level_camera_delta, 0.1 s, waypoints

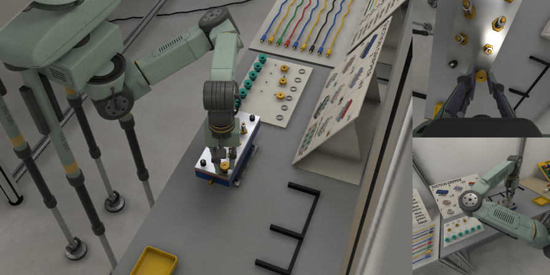R -32 1062 834, 0 100 0, 100 0 -6, 23. Base. Camera 2029, -6 75 66, 100 8 0

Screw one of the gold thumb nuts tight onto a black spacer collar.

R499500500500552500486 B500500500
